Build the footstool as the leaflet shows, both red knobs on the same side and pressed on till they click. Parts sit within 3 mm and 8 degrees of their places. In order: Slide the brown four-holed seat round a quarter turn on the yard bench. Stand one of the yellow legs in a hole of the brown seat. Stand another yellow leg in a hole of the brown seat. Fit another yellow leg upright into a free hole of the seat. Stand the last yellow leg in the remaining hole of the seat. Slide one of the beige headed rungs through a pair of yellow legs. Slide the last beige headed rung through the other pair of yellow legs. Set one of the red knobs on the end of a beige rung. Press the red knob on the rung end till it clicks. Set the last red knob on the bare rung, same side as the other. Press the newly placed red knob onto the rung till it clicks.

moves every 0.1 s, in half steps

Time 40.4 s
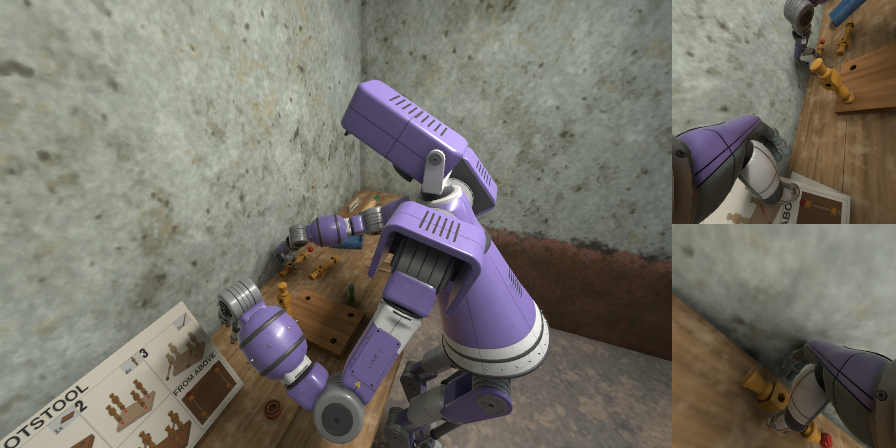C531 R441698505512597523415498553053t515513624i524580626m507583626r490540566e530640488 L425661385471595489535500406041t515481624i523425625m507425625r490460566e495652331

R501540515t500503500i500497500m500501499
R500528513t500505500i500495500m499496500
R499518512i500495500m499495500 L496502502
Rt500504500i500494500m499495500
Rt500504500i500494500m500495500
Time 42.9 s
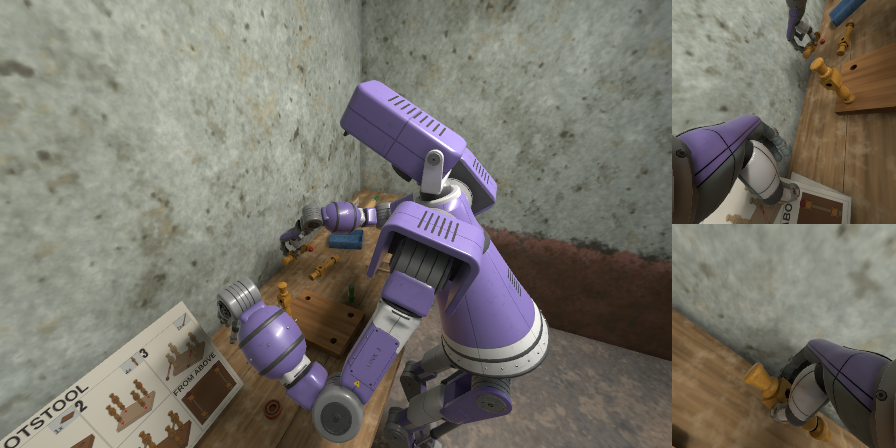C531 R450676490499600503410498545027t515524625i524565626m506566625r490542556e542641499 L425661386471595489535500406041t515481624i523425625m507425625r490460566e495652331

R557454400457486521500e566524521
R560458396453490523500
R559462395452492524500
R557468395451494522500
R558474393450496521500
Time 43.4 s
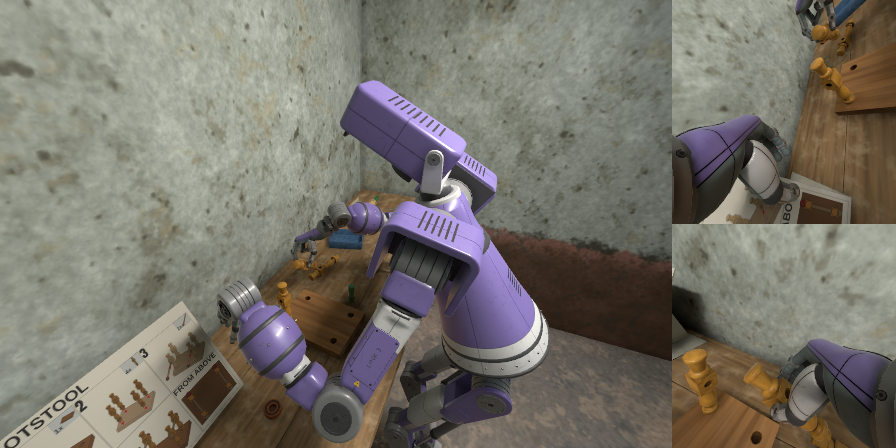C531 R464666462480591463408495538027t515524625i524565626m506566625r490543556e560649500 L425661386471595489535500406041t515481624i523425625m507425625r490460566e495652331

R559482395450498521500
R559488395450500521500
R559494395448502521500
R559498395448504521500
R557506395449506519500e597538416
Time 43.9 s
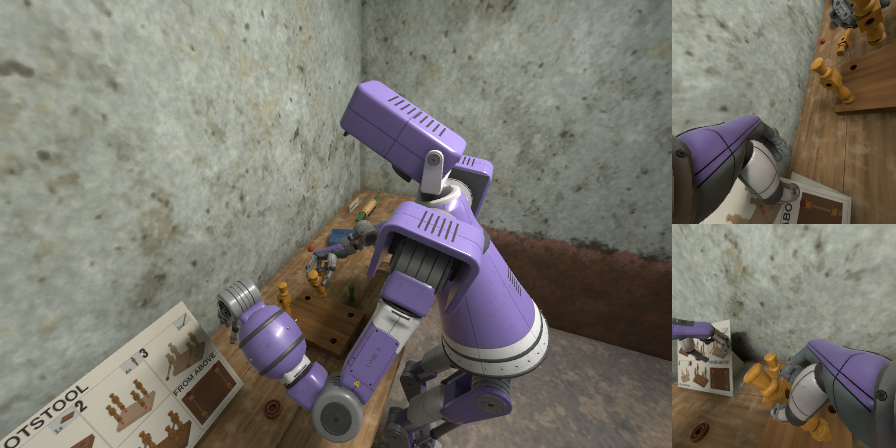C531 R479663433464560428409496542027t515524625i524565626m506566625r490543556e581662487 L424661386471595489535500406041t515481624i523425625m507425625r490460566e495652331

R556512394449508519500e601530403
R549518406457508517500
R543524420462508514500
R533528441471506510500
R519526466483504506500
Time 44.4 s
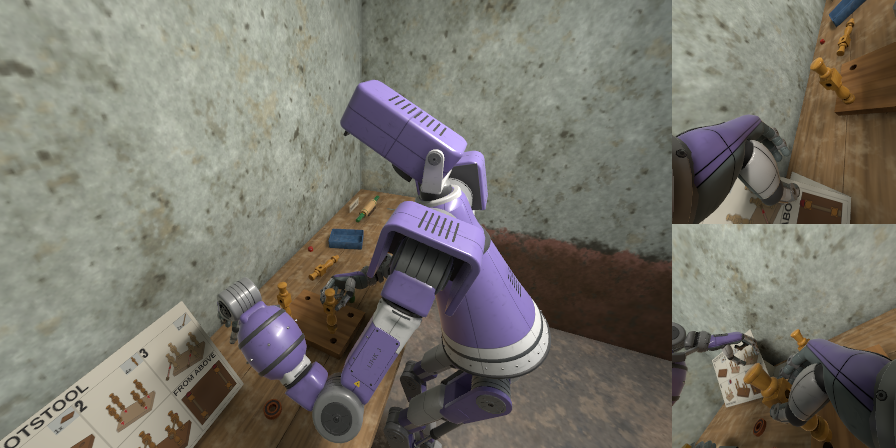C531 R489667412453528416413500549027t515524625i524565626m506566625r490543556e603666464 L425661386471595489535500406041t515481624i523425625m507425625r490460566e495652331

R507522483
R502516495
R500508500500498500500
hold
R500502500500500500500
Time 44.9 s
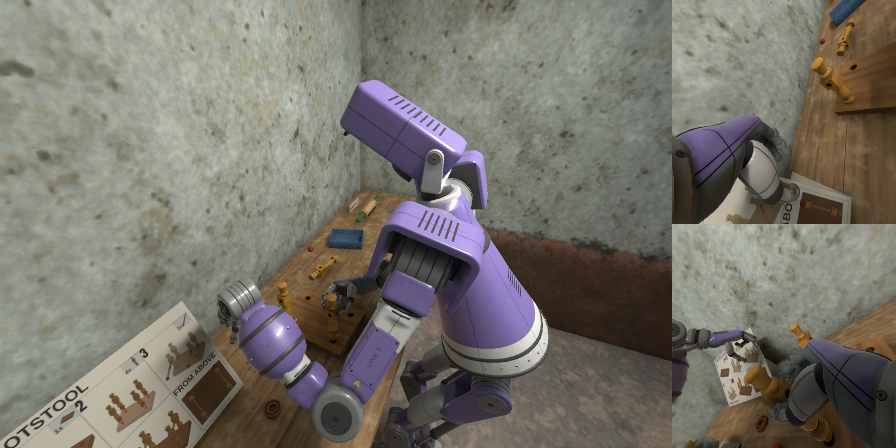C531 R490670411453526416413500549027t515524625i524565626m506566625r490543556e604666463 L425661386471595489535500406041t515481624i523425625m507425625r490460566e495652331

hold
R500500500
hold
R498500501497500499500
R498504501496502497500
R498508501496504497500
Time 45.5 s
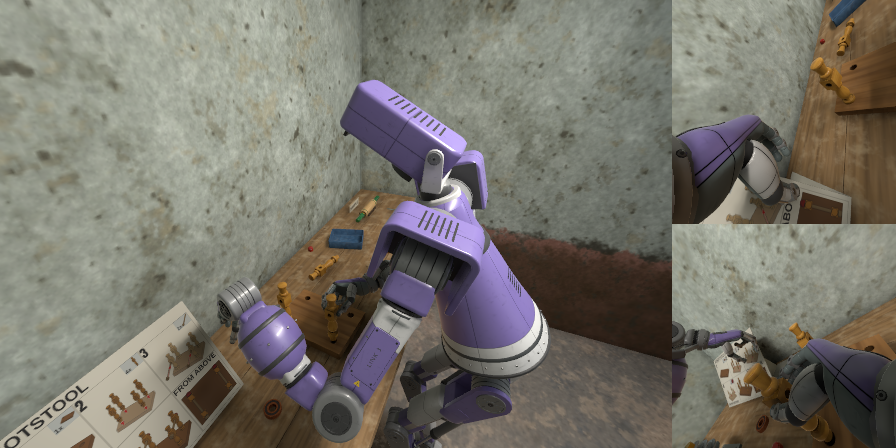C531 R490670411453525416413502549027t515524625i524565626m506566625r490543556e605666462 L425661386471595489535500406041t515481624i523425625m507425625r490460566e495652331

R498512501496502497500
R498514501t504523493i498486495m500491497
R500518500
R500522500
R500522500
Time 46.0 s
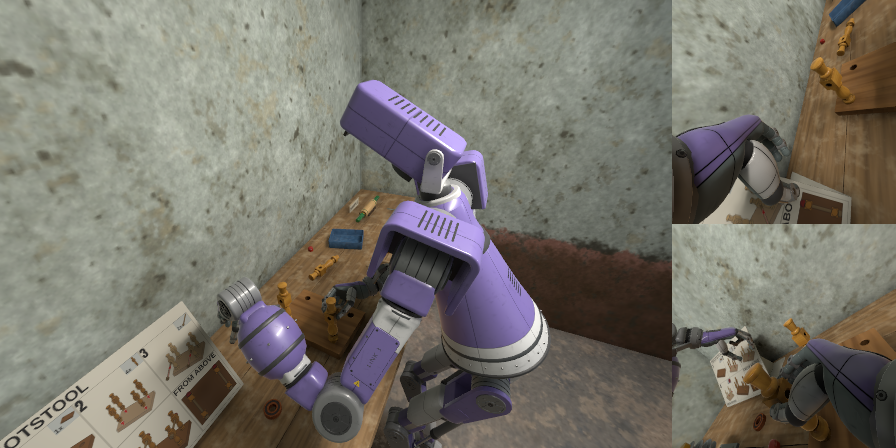C531 R489674411452524416413503550026t515524624i524565626m507566625r490543556e605666462 L425661386471595489535500406041t515481624i523425625m507425625r490460566e495652331

R500518500500502500500
R500514500
hold
hold
hold
R500504500t502512498i499493498m500496499
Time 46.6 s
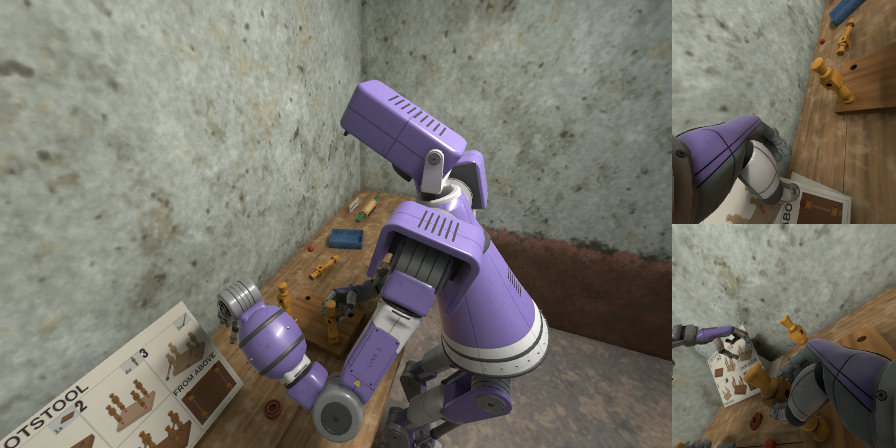C531 R489677411451524416414503551027t516524624i524565626m507566625r490543556e605666461 L425661386471595489535500406041t515481624i523425625m507425625r490460566e495652331

Rt499500500i500499500m500499500
Rt500499500i500501500m500501500
Rt500499500i500502500m500502500
R500502500t500499500i500502500m500502500
Rt500498500i500503500m500503500
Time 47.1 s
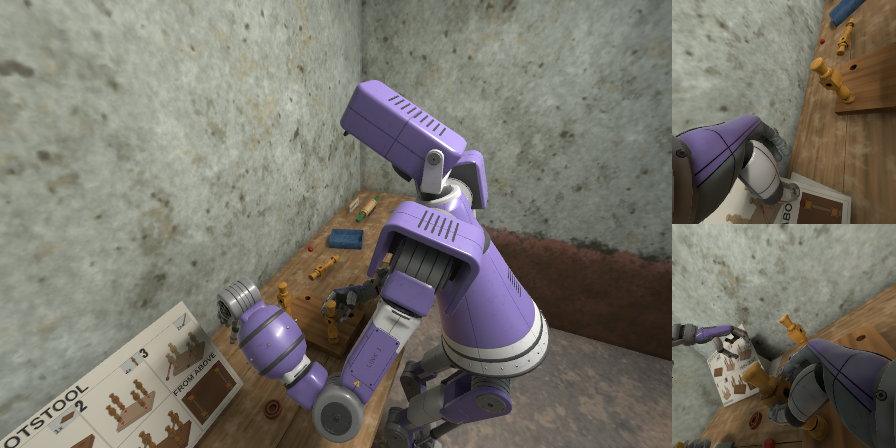C531 R489677411452525416414503551032t516521625i524567626m507568625r490543556e605666462 L425661386471595489535500406041t515481624i523425625m507425625r490460566e495652331

R502498504t499493500i500510500m500508500r500499504
R504496507t499492500i500512500m500511500r500498506
R512494519t500495500r500498507
R515492530t500499500r500499505
R515492548505498497500r500499504
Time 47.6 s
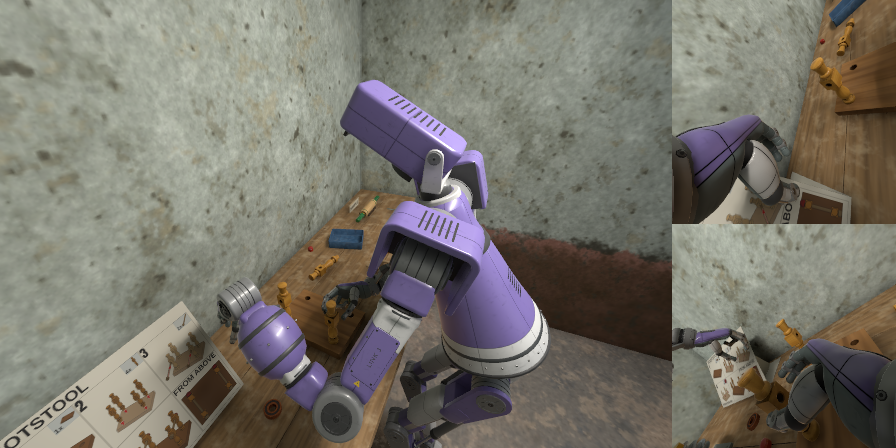C531 R492676416452525416414503551051t515514625i524580626m507579625r490540564e607664465 L425661386471595489535500406041t515481624i523425625m507425625r490460566e495652331

R512492565515498495500t500499500m499501500
R503498581526496489500t500499500
R491504589538496486500
R477510601548496480500
R470514602554498478500e448476580
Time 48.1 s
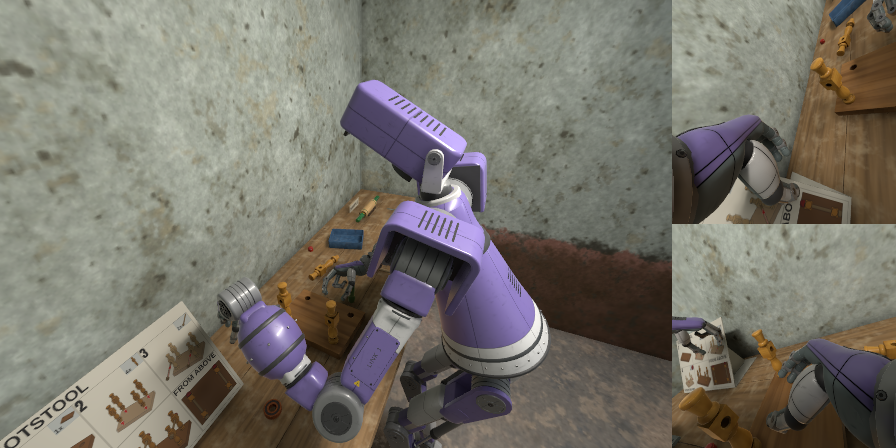C531 R490678439459555427412499548052t515513625i524580626m506580625r490540566e604658484 L425661386471595489535500406041t515481624i523425625m507425625r490460566e495652331

R467516604555500475500
R469516603552502474500
R469518603552504474500
R467520604551504472500
R466520602548508471500
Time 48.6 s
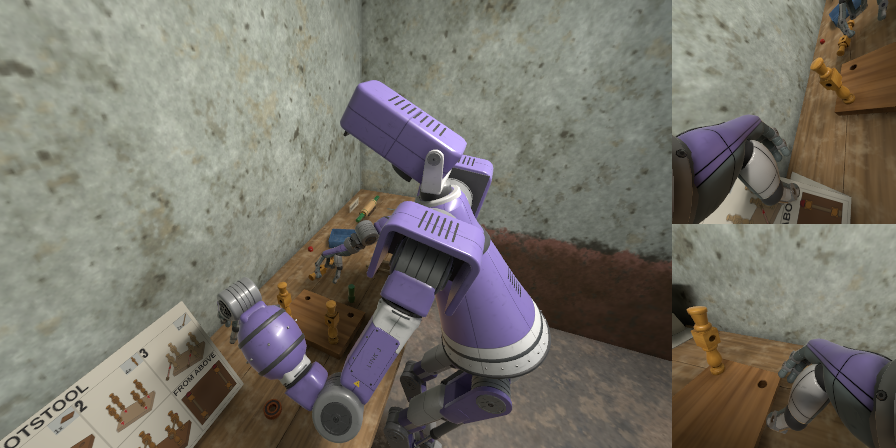C531 R483684467476589462413497549052t515513625i524580626m506580625r490540566e588653499 L425661386471595489535500406041t515481624i523425625m507425625r490460566e495652331

R466520602546510471500
R467520599546512471500
R469520598543514470500
R470518589536514473500
R473516576530512479500
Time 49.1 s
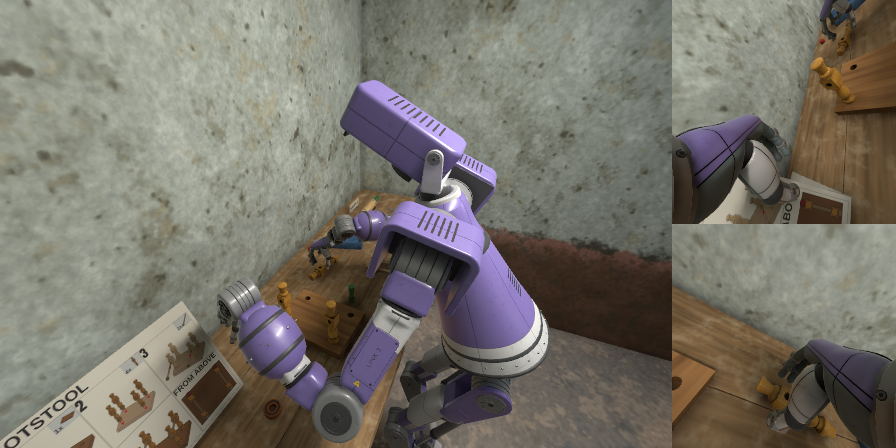C531 R476690494498600498419500558052t515513625i524580626m506580625r490540566e570651502 L424661386471595489535500406041t515481624i523425625m507425625r490460566e495652331

R481512556521510485500
R488508535513506491500e472490503
R496504518506504495500
hold
hold
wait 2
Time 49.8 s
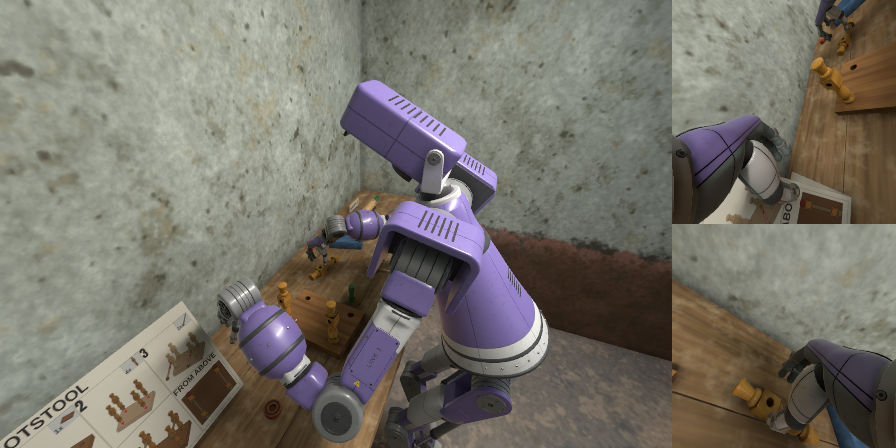C531 R474691501505600507421500562052t515513625i524580626m506580625r490540566e564649502 L425661386471595489535500406041t515481624i523425625m507425625r490460566e495652331

R501510497
R501522497
R501536497
R502542499
R503542501500498500500
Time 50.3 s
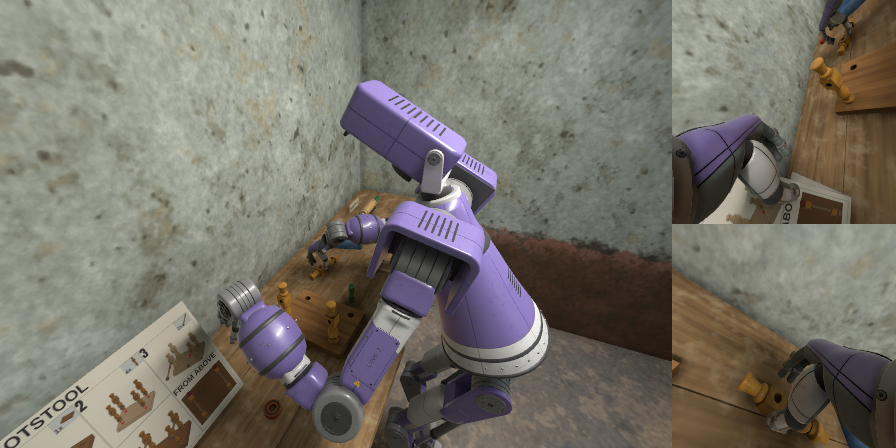C531 R474698500505600507421500562052t515513625i524580626m506580625r490540566e565651500 L425661386471595489535500406041t515481624i523425625m507425625r490460566e495652331

R503536501t500503500i500496500m500497500
R501524502500500500500t500506500i500494500m500495500
R501514502i500493500m500495500
Rt500505500i500492500m500495500
R500502500t500505500i500492500m500495500
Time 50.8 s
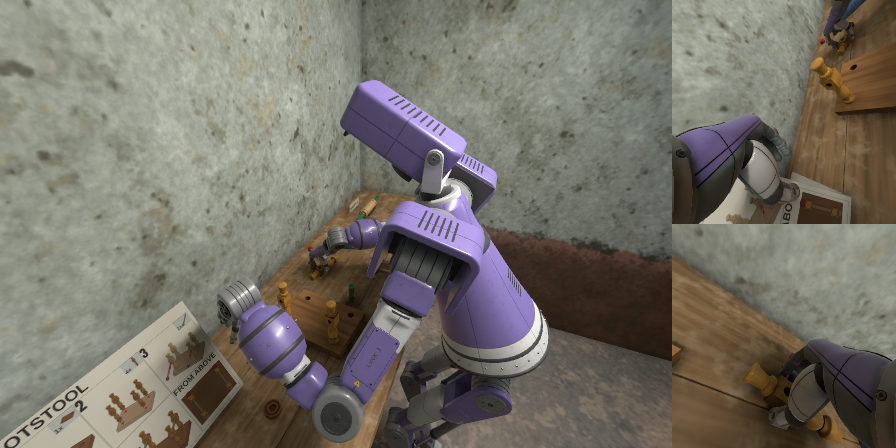C531 R474703501506600507421500561039t515519625i524572626m506574625r490540566e565652499 L425661386471595489535500406041t515481624i523425625m507425625r490460566e495652331

Rt500505500i500492499m500495500
Rt500505500i499492499m500495500
Rt500501500i499497500m500495500
Rm500495500
Rt500501499i500499499m500495500
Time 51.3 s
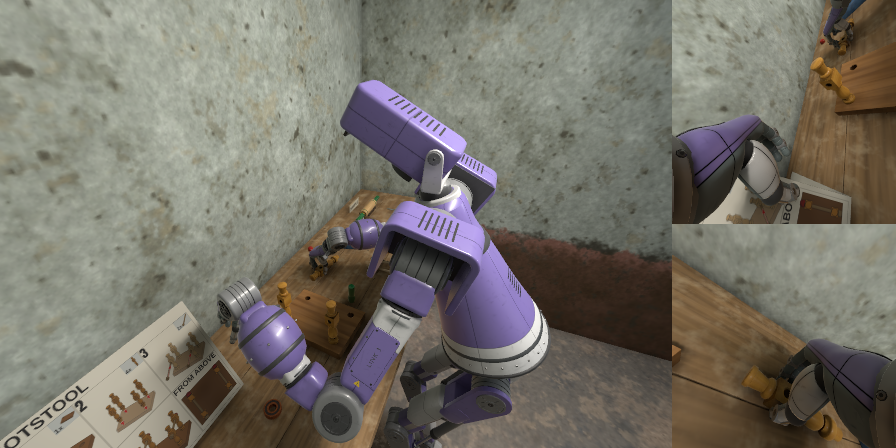C531 R474703501505600507421500561030t515521625i524566626m506567626r490540566e565652499 L425661386471595489535500406041t515481624i523425625m507425625r490460566e495652331

Rt500505499i500496499m500499499
Rt501513497i499493498m500497498r500501499
Rt502521495i499489497m500493497r500500497
R500498500t502525493i498487496m500490496r500500497
R500494500r500500497
